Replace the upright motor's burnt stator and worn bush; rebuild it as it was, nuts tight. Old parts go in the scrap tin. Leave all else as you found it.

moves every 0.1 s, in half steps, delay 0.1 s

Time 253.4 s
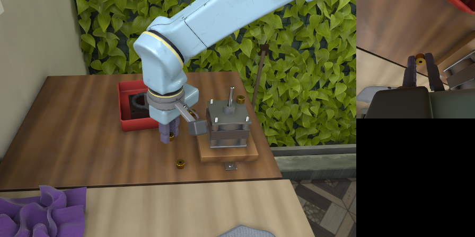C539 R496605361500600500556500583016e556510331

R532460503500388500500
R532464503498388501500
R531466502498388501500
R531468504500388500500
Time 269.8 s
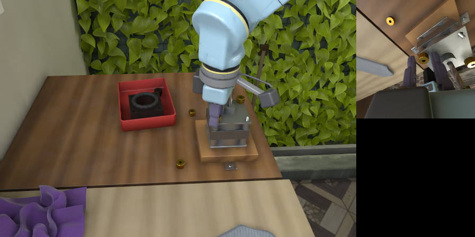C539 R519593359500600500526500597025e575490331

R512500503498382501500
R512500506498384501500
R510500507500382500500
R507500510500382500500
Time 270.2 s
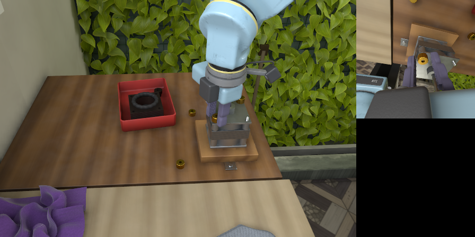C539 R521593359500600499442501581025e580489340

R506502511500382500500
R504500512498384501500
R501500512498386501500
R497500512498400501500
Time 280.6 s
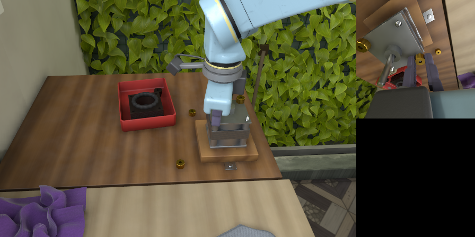C539 R520594364500600500471500404015e557506301

R497500490500616500500
R496500491500596500500
R492500493498568501500
R499500498500474500500
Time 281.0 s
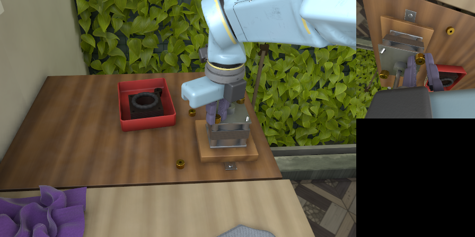C539 R522594363501600500410501456016e551517292

hold
hold
hold
hold
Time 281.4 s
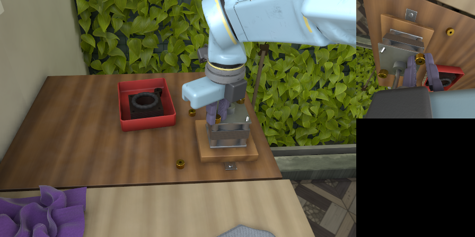C539 R521594363501600501415501447015e552515293

R500500500499498498510
hold
R504500502
R505496504
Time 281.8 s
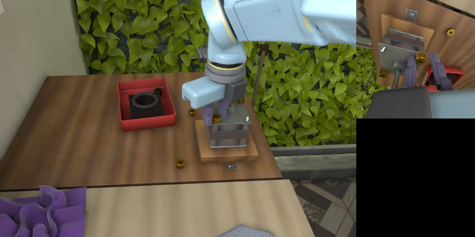C539 R522594363501600501416501446025e552515293

R505482504
R500468503500494500500
R486464505500476500500
R473472510498456501500
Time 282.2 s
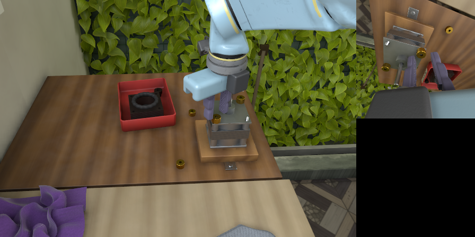C539 R522589364501600500418501443025e554513294

R459488518498430501500
R452502523500408500500
R450512530500398500500
R454520532498396501500
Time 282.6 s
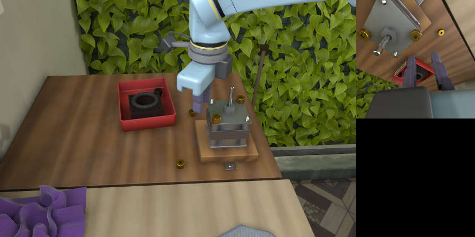C539 R512587368501600500462501407025e555508302

R462524536498394501500
R470524540498396501500
R479524546498396501500
R487526550498394501500
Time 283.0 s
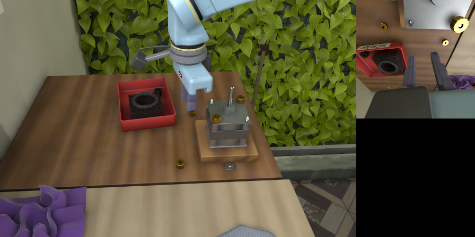C539 R505592376500600499540499408025e554509318

R496528551500394500500
R501530554500398500500
R505534554498404501500
R510538550498416501500
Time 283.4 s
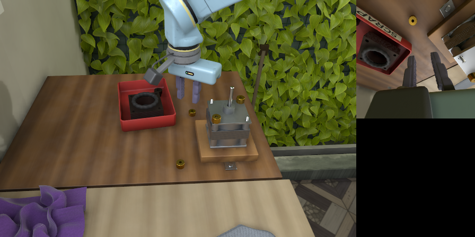C539 R504599388500600499593499462025e555512334

R510542537501436502500
R508542524501458502500
R506538511500480500500
R504530505
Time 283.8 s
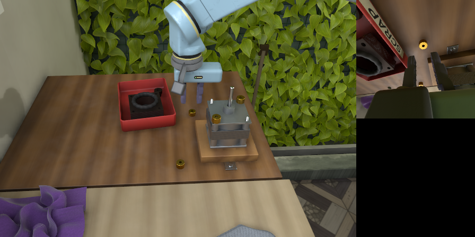C539 R506608395500600499600500504025e556515345

R499516498
R499504498500500500500
hold
hold
R504512502
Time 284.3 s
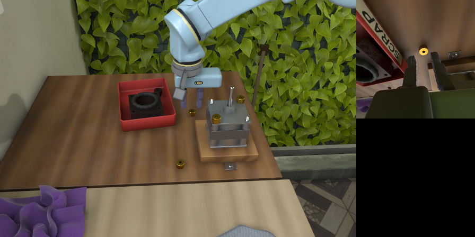C539 R506610395500600499600500505025e556517346

R507524502
R506528501
R503524500
R506514501
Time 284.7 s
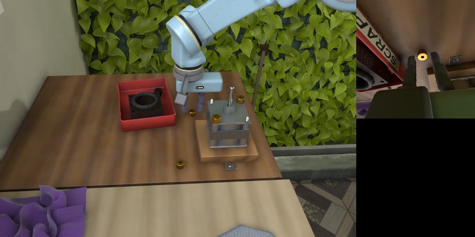C539 R507614395500600499600500505025e555519347

R508504501
hold
hold
R500500500500500500474
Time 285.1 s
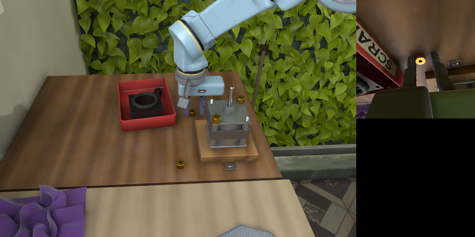C539 R508616395500600499600500505025e555519348

hold
hold
hold
hold
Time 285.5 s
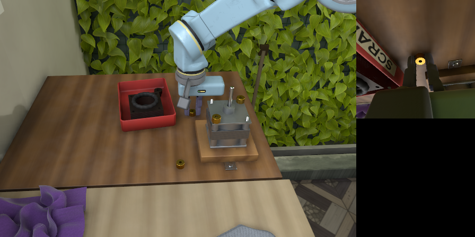C539 R508616395500600499600500505015e555519348

hold
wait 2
R500482500
R500460500500498500500
R502436499500488500500
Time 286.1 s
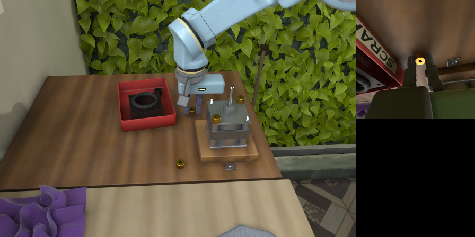C539 R508614395500600499600500505015e555518347

R502424496500472500500
R506428491500442500500
R509440488500412500500
R511456484500396500500
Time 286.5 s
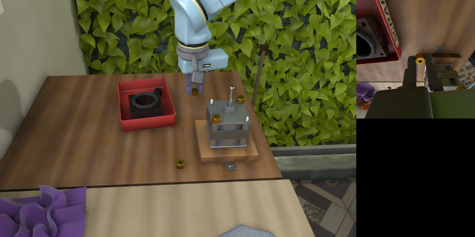C539 R509599394500600499593500537015e561510346

R511466484500392500500
R511474484498390501500
R511478484498390501500
R512480483500392500500
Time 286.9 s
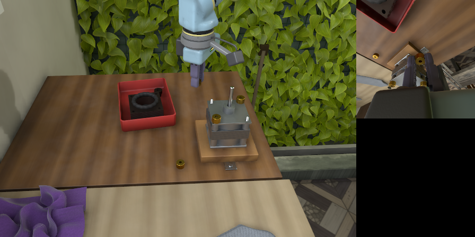C539 R511591391500600499536501593015e569502349

R512482483500392500500
R512482483498390501500
R511482484498392501500
R511484484500392500500
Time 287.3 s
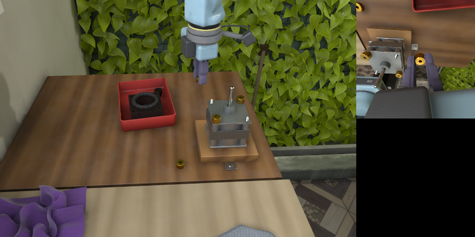C539 R514587387501600499457501590015e576498353

R511486484500390500500
R511484484498392501500
R511486484498392501500
R511488484500392503500
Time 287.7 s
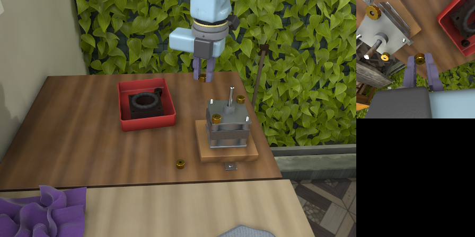C539 R516584383501600500405501530015e582495356

R512492483498392501500
R511496484500396500500
R510504487500404500500
R507516490498424501500
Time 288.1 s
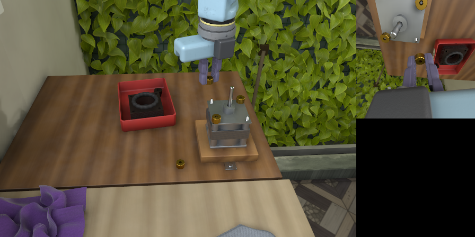C539 R518582380500600500412500453015e587493360

R505528494498450501500
R502528496500474500500
R500524497
R499516498
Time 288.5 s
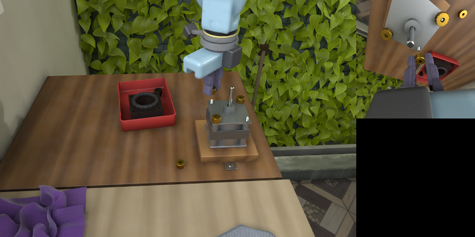C539 R520588379500600500432500427015e589494363

R500508500
hold
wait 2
R501500502
R504502502
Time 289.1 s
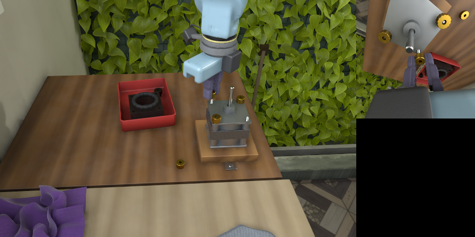C539 R520589379500600500432500427015e588495364

R504506502501502502500
R500508500
R500510500
R500510500
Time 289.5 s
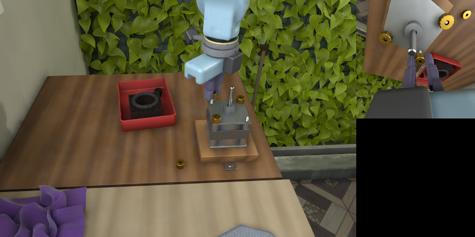C539 R520590379499600500431499427015e588495364

R500510500
R500510500
R500508500
hold
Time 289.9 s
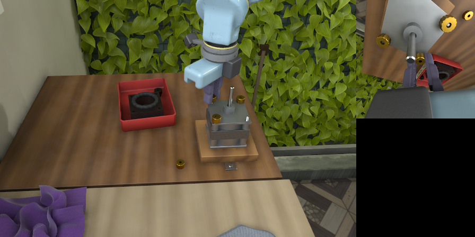C539 R520593379499600500431500427015e587496364

hold
R499502498499522498500
R498504497498548497500
R499504496499576498500
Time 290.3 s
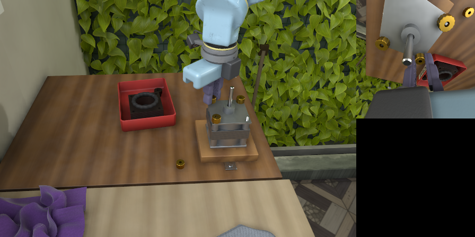C539 R520593379500600500423500436015e587496364

R500504493500600500500
R500504493500612500500
R497504492500612500500
R497504492502612499500
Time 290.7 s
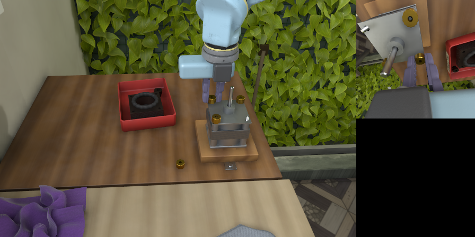C539 R521593377500600499400500504015e584494358

R494504492500612497500
R492504493499616498500
R492504493502618499500
R491504494502618499500
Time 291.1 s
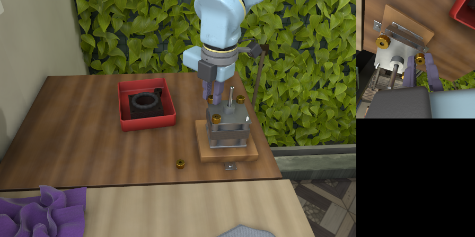C539 R520593376500600499437501578015e580493351

R489504496499618498500
R489504498499618498500
R490504500502620499500
R490504500502620499500
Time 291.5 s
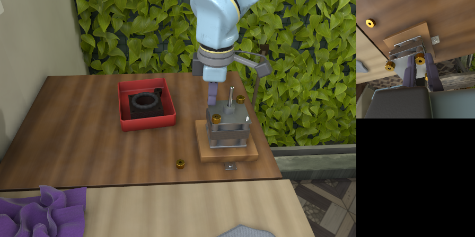C539 R518593375500600499520501598015e575493343

R491504502499618498500
R492504503499618498500
R494504505500620500500
R495504506500618500500
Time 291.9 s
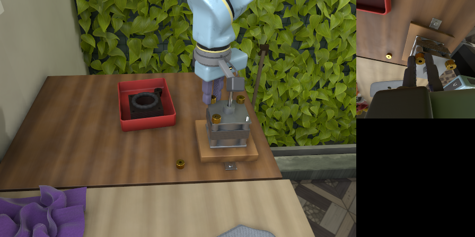C539 R517593377500600499589500546015e570496335

R496504505500618500500
R498504507500620500500
R499504506500620500500
R501504504499618498500
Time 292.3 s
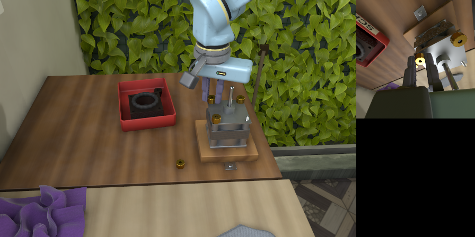C539 R517593378500600499592500460015e564499328

R502504503499618498500
R502504503502618499500
R504504502502620499500
R504502499500620500500
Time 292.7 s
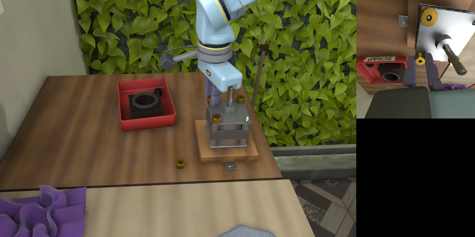C539 R518593379501600499528499404015e558504321

R504502499500620500500e468542454
R503500498502620499500
R504498495502620499500
R501496494503600500500
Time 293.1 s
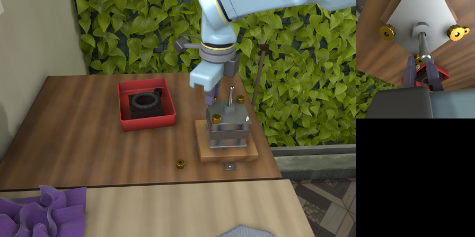C539 R520593379501600499444500417015e552512312

R499496496503574500500
R498496497501542502500
hold
R497496500501504502500
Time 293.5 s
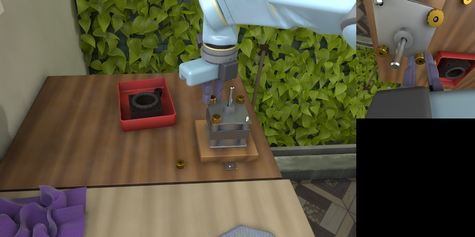C539 R520593378501600499413500451015e548519306

hold
R497496500500500500510
hold
R497496500
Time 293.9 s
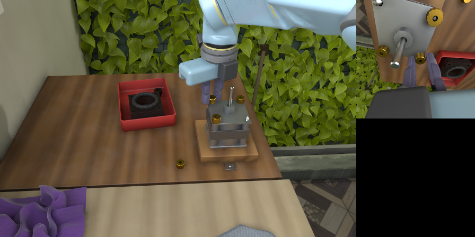C539 R521593378501600499412501452023e548519306

R500498503500480503500
R501500504500452503500
R498500507498420501500
R493500508500396500500
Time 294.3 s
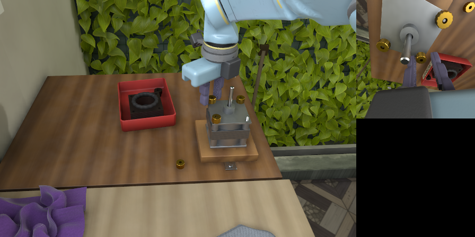C539 R521593379500600499427500432025e549516308

R490500507498386501500
R487500502498384501500
R486500501498384501500
R488500497500382500500
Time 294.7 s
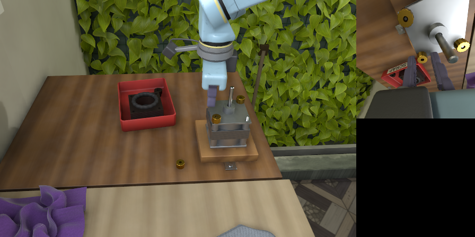C539 R518593380501600499504499400025e555508316

R489500496501382502500
R490500493498384501500
R493500490498382501500
R494500489498384501500
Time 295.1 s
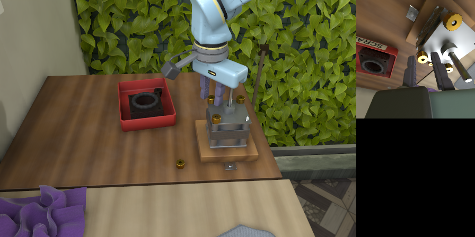C539 R516593379500600499580499440025e561502324

R498500487500384500500
R499500488500382500500
R502500489500384500500
R504500489498382501500
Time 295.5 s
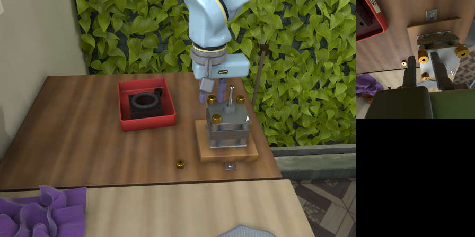C539 R515593376501600499597500524025e566498331

R507502490498382501500
R508500491498384501500
R511500492500382500500
R512500496501382502500
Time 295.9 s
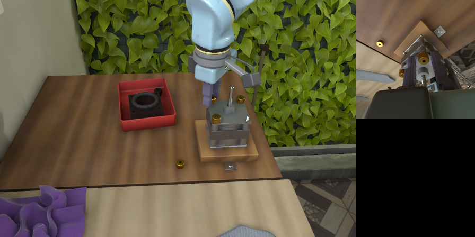C539 R517593374501600499543501590025e572495339

R513500500500384503500
R514500502498384501500
R511500504500382500500
R510500507500382500500
